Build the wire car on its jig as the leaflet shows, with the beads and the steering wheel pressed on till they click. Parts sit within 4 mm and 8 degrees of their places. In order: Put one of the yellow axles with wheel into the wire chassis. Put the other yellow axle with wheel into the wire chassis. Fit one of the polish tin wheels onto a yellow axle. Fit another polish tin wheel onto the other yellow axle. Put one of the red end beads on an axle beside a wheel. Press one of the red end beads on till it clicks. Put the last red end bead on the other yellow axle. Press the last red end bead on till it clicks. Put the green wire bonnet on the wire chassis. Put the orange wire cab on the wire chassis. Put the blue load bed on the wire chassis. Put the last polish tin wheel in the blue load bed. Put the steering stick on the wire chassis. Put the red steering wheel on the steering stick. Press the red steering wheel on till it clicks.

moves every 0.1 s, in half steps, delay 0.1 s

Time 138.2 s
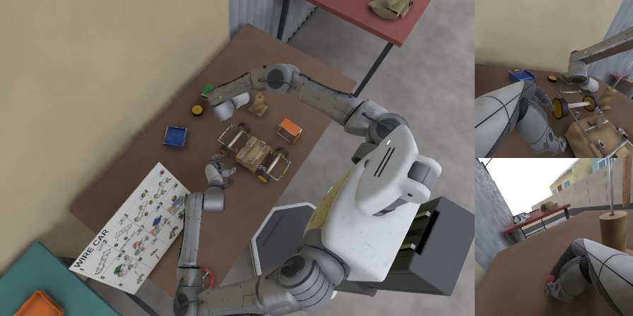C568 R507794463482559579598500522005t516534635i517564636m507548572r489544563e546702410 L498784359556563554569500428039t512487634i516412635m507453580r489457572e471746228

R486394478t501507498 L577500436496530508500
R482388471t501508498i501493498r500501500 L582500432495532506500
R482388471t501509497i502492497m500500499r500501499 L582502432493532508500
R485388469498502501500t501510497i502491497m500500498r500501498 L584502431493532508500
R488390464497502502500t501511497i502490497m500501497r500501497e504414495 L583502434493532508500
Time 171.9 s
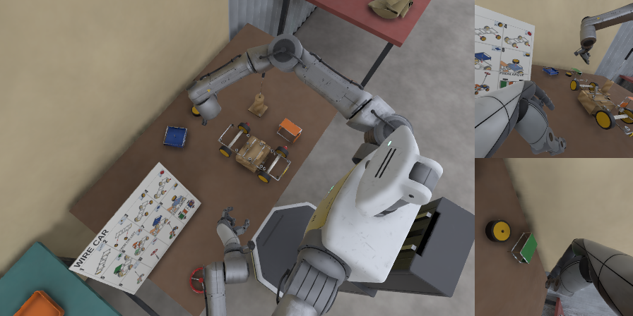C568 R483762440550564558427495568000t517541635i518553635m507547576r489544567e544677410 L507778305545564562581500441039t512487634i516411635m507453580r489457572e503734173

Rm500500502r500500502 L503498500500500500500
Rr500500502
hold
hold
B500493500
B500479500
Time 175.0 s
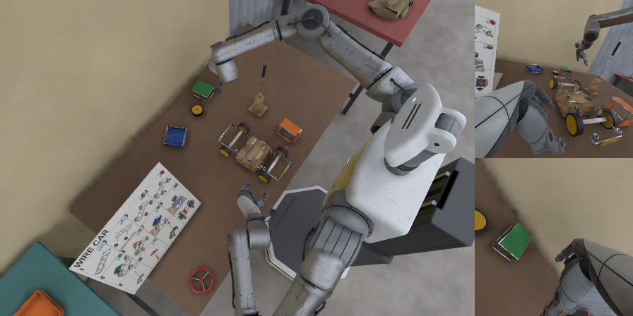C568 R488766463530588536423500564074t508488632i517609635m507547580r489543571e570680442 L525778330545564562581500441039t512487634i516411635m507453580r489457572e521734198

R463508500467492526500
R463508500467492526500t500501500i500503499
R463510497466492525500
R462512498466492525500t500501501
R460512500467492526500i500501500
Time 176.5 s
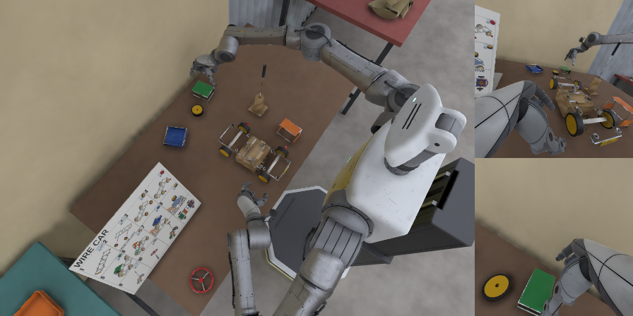C568 R467777460491598485415500553073t509490633i517612634m507547580r489543571e576705445 L525778330545564562581500441039t512487634i516411635m507453580r489457572e521734198

R497560492
R500550493
R501536494
R502518496
hold
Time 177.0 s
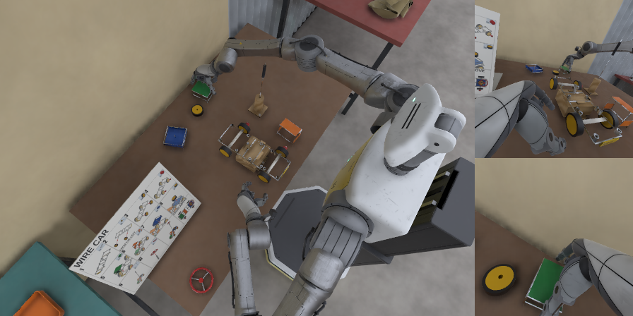C568 R466788458491598485415500553073t509490633i517612634m507547580r489543571e574712441 L525778330545564562581500441039t512487634i516411635m507453580r489457572e521734198

hold
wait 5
Rt500503501i499493501
R503496498t501505501i500491501
Ri500493501
Rt500502500i500495500
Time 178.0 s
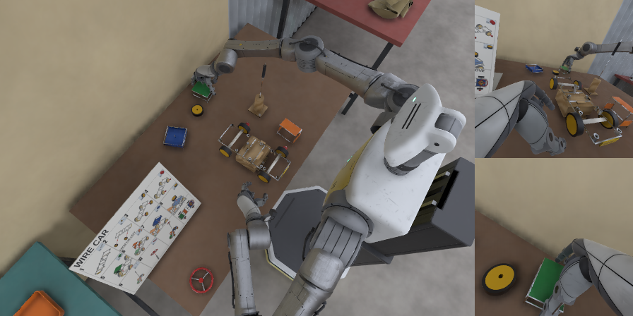C568 R466788458491598485415500553066t509493634i516604635m507547580r489543571e574712441 L525778330545564562581500441039t512487634i516411635m507453580r489457572e521734198

Ri500495500
Ri500496500
Rt499495499i500495500
Ri500495500
Ri500495500
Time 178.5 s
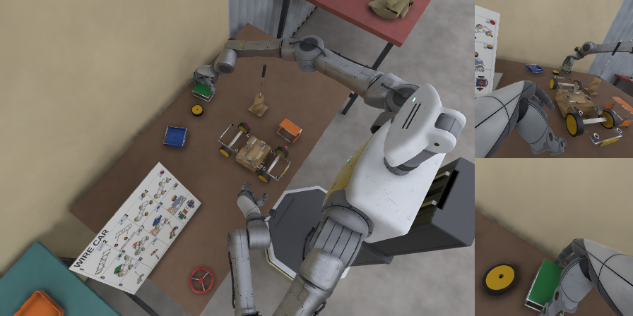C568 R466788458491598485415500553063t509493634i516598635m507547580r489543571e574712441 L525778330545564562581500441039t512487634i516411635m507453580r489457572e521734198

Ri500495500
Rt500502501i500499500
Rt500509502i500495500m500500499r500500499
Rt500516503i500489500m500500497r500500497
Rt500519503i501484499m500500496
Rt500516503i501483500r500500497
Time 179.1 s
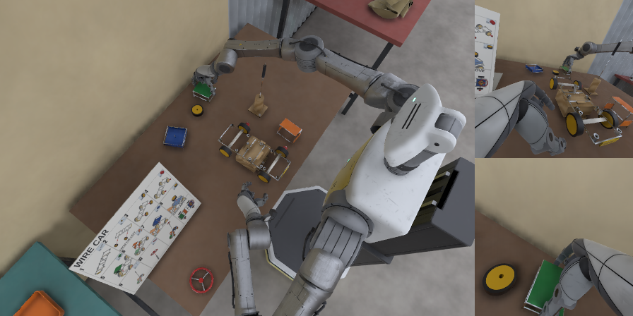C568 R466788458491598485415500553061t509493634i516594635m507547578r489543569e574712441 L525778330545564562581500441039t512487634i516411635m507453580r489457572e521734198

Rt500517502i501482499m500500497r500500497
Rt500517501i501486499m500500497r500500497
Rt500518501m500500497r500501497
Rt499518501i500490499m500500497r500501497
Rt499518501m500500497r500501497
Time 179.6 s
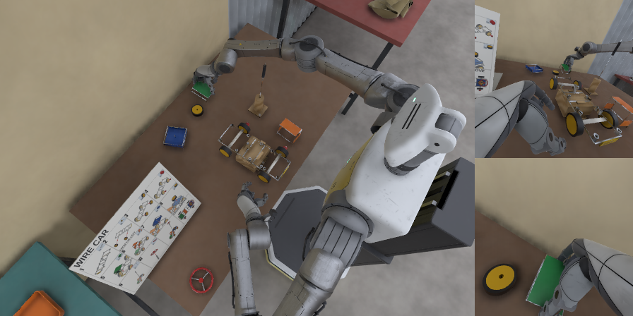C568 R466788458491598485415500553053t510497634i517584635m507547573r489544564e574712441 L525778330545564562581500441039t512487634i516411635m507453580r489457572e521734198

Rt499517501m500500497r500501497
Rt499516501i501492500m500501497
Rt501515500i501491499r500501499
Rt501515500i501490499m500502499r500501499
Rt500515499i500489498
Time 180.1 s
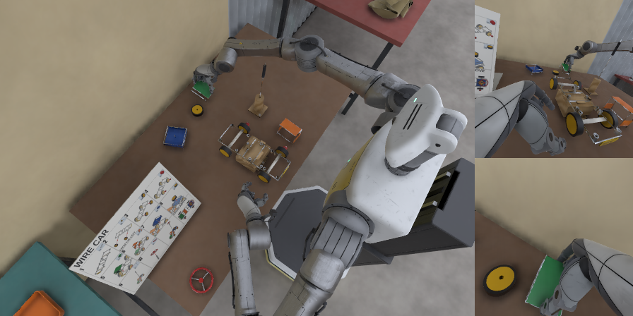C568 R466787458491598485415501553043t511504635i517579634m507548568r489546560e573711441 L525778330545564562581500441039t512487634i516411635m507453580r489457572e521734198

Rt500516499i500489498
Rt501516499r500501500
R503506500t500515500i501490499
R504498502501500504500t500515500
R504488502t500515500
R504482502t501516499i501488498
R504484502t501515499i501488498
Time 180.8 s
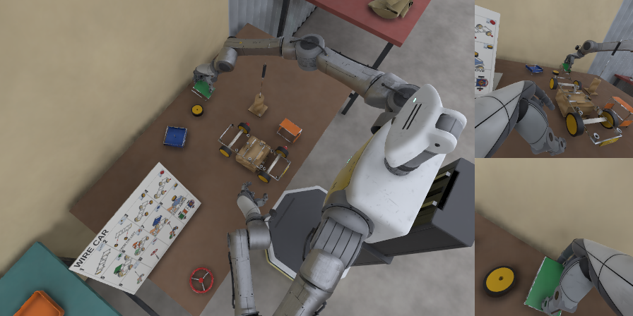C568 R466785458491598485415500553030t512514634i517572634m507549567r489547560e574710442 L525778330545564562581500441039t512487634i516411635m507453580r489457572e521734198

Rt500512498i500490498
Rt499504500i499497501m500500501r500499501
Rt499502500m500499503r500499502
R503498500t499503500i500497501m500499504r500499503
R508500497t499502500i500498500m500500501r500500501
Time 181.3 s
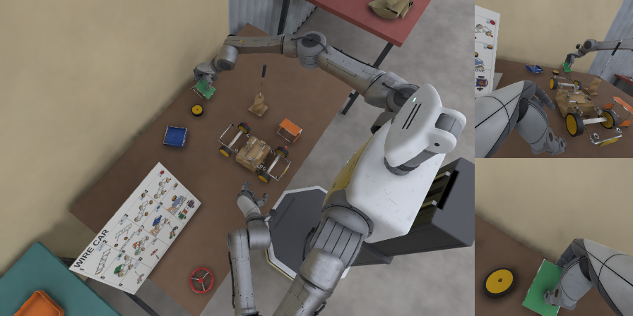C568 R466783458490598485415499553017t514522634i517564634m507548570r489546562e575709443 L525778330545564562581500441039t512487634i516411635m507453580r489457572e521734198

R517500490t500501500i500500499m500500498r500501498
R527502485t500500499
R531504482t500499499i500502499m500500498
R531506482t500498500i500502500
R531510482t500499500
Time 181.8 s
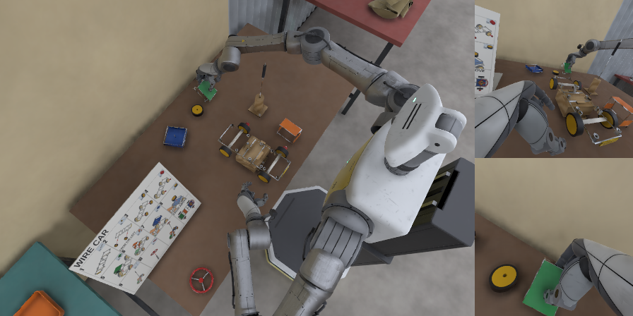C568 R469783456489598486415498553017t514522633i517564633m507548568r489547561e579706446 L525778330545564562581500441039t512487634i516411635m507453580r489457572e521734198

R531512482t500501500m500500501
R533514481t500502500
R528516484t501503500
Rm500500502
hold
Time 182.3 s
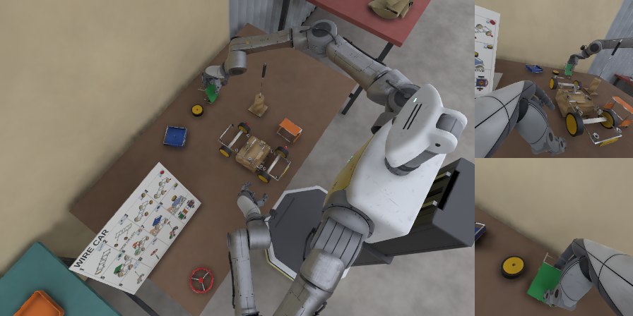C568 R476783452489598486415498553016t514524633i518564633m507549567r489547560e584703451 L526778330545564562581500441039t512487634i516411635m507453580r489457572e521734198

R503508498i499502500m500500502
Rm500500503
R500506500t500499500i500504500
R494504505t499496500i499510501m499500504r500499501
R489504508t499492501i499523503m499500505r500498505
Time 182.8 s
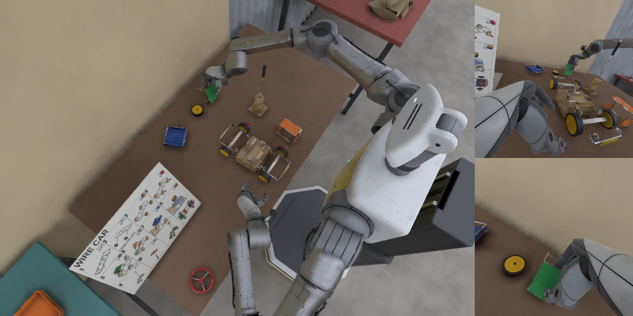C568 R475783453489598486415498553018t514523633i517566632m507549568r489546561e584703450 L526778330545564562581500441039t512487634i516411635m507453580r489457572e521734198

R487506509t498489500i499531502m499499509r500497507
R487508509t498489500i500535500m500499514r500498507
R489512508t498489500i500534497m500499513r500499505
R489518508t498489500i500529495m500500509r500500503
R488518507t498489500i500524494m500500507r500500502
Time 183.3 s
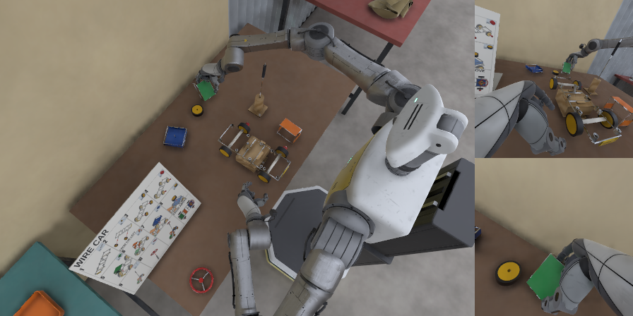C568 R472783455490598486415499553057t511506634i517611633m506548584r489543570e580705448 L525778330545564562581500441039t512487634i516411635m507453580r489457572e521734198

R486506508t498489500i500510498m500499501
R489498508t498490500i500509498m500499496
R493502508t499492500i500507498m500499494
R493506508i499507497m500499495
R492508509i499505499
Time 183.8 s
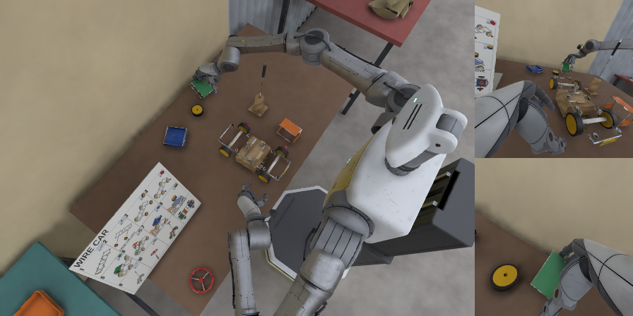C568 R468783457490598485415500553072t509492634i518612633m507547582r489543571e578708445 L526778330545564562581500441039t512487634i516411635m507453580r489457572e521734198

R492506506i499503500m500500499
R495504504i499501500
R498508504i499503499
R496508505i499503500
R496506505i500501500
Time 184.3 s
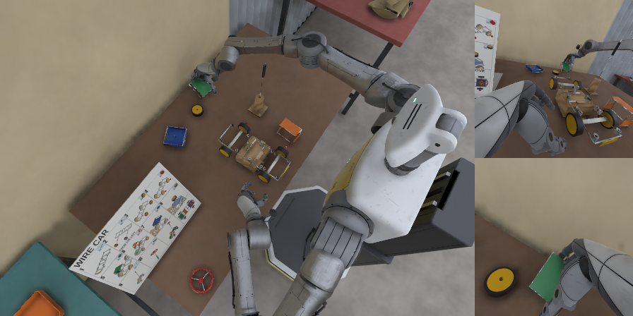C568 R466784459489598485415499553069t509491633i517605636m507547580r489543571e575710443 L525778330545564562581500441039t512487634i516411635m507453580r489457572e521734198

R495506504i500502500
R497510502i500504499
R497506502i499503500
Ri499503500
hold
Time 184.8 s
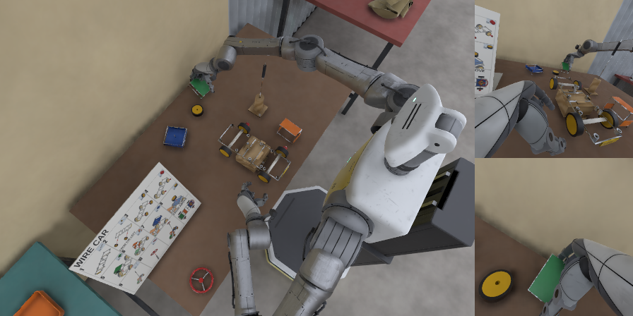C568 R464785459489598485415499553066t509491633i517600637m507547580r489543571e573711441 L525778330545564562581500441039t512487634i516411635m507453580r489457572e521734198

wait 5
Ri500506499
hold
hold
hold
R504504499
hold
hold
hold
Ri499505499
hold
Ri499504500
hold
hold
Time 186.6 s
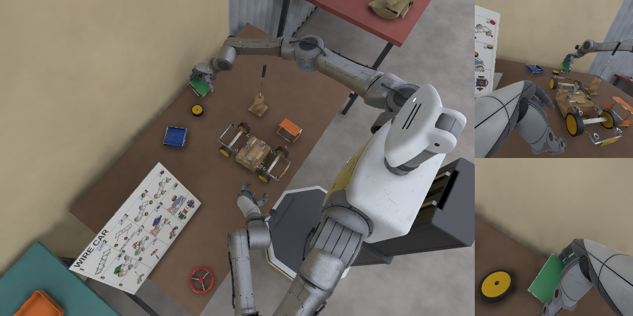C568 R464785460489598485415499553066t509491633i517600636m507547580r489543571e573711441 L525778330545564562581500441039t512487634i516411635m507453580r489457572e521734198

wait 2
Ri500506499
Ri500507499
Ri499508498
hold
Rt500502500i499507499
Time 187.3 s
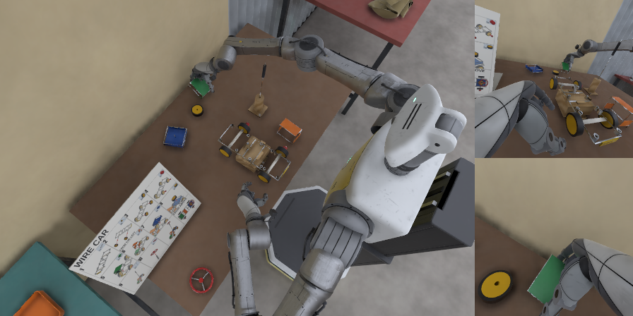C568 R464785459489598485415499553067t509491633i517600636m507547580r489543571e573711441 L525778330545564562581500441039t512487634i516411635m507453580r489457572e521734198

Rt501505501i500504500
R504500499t501506500i500505499
R504500499t501505500
R504498499t501504500
R503494500t500501501i500501500
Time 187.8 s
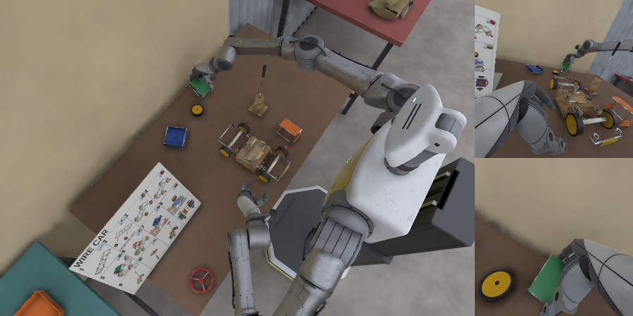C568 R464785459490598485415499553059t510498634i517601636m507547580r489543571e573711441 L525778330545564562581500441039t512487634i516411635m507453580r489457572e521734198

R501492502t500506501i500495501m500500498r500500499
R498492504t500512501i500489501m500500496r500500497
R495494504t500514501i500487501r500500497
R495496504t500511500i500489500m500500497r500500497
R495496504t499491498i500511498m500500504r500500503
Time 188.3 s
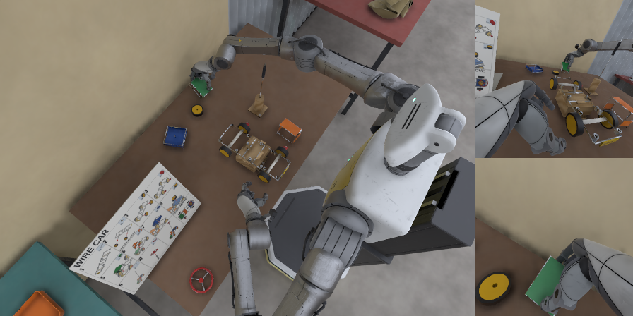C568 R463784460490598485415499553038t512512636i517587637m507547576r489543568e572711440 L525778330545564562581500441039t512487634i516411635m507453580r489457572e521734198

R496494505t498488498i499515498
R497494502
R498494501
R500492500
R501490502
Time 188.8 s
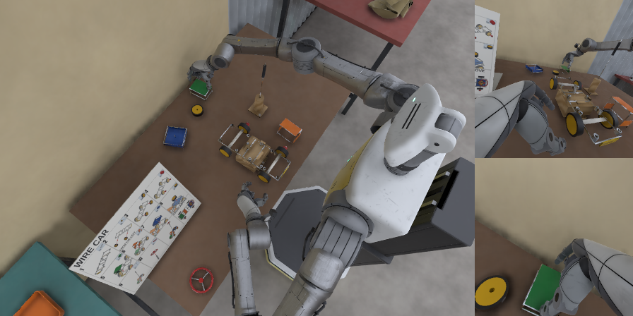C568 R461783461490598485415499553057t510501634i516601635m507547580r489543571e570711438 L525778330545564562581500441039t512487634i516411635m507453580r489457572e521734198

R504486499
R508478497
R511470495
R515464494
R517460490
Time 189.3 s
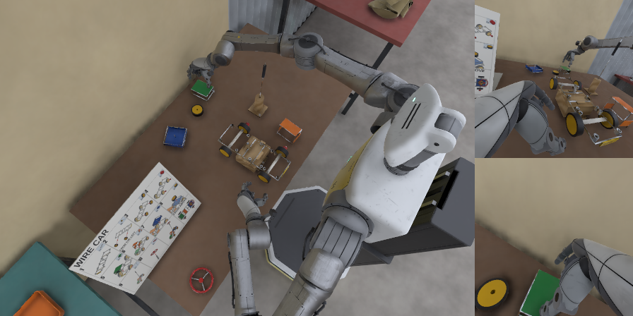C568 R463777460490598485415499553057t510501634i516601635m507547580r489543571e573706442 L525778330545564562581500441039t512487634i516411635m507453580r489457572e521734198

R516468491
hold
R506496498
hold
Ri500499500
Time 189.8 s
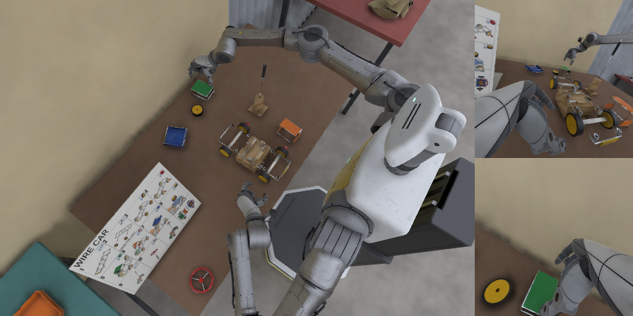C568 R464773459490598485415499553057t510501634i516601635m507547580r489543571e575703445 L525778330545564562581500441039t512487634i516411635m507453580r489457572e521734198

R508494504t499497500i500503500
R514488512500502497500t499494500i500507500
R515486514t498491500i500509500
Ri500506499
R506496501
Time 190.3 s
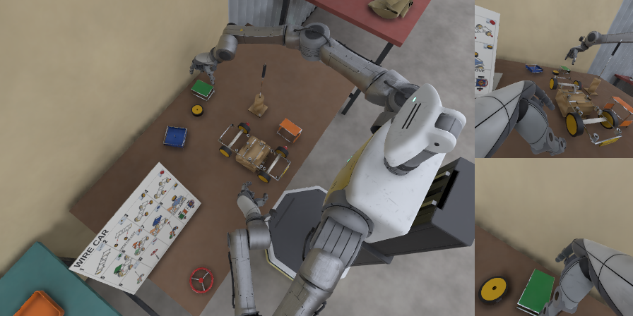C568 R466772462491599485416500554070t509492633i516610635m507547580r489543571e576702446 L525778330545564562581500441039t512487634i516411635m507453580r489457572e521734198

hold
hold
R502514496
R501536494
R498556491
R497562492
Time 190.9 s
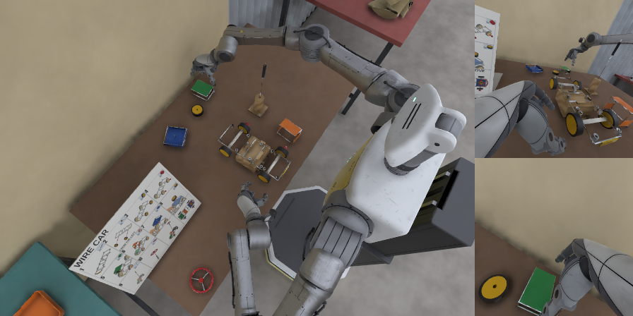C568 R466777461491598485416500554071t509491633i516608635m507547580r489543571e575706444 L525778330545564562581500441039t512487634i516411635m507453580r489457572e521734198

R498556491
R501542494
R502524496
hold
hold
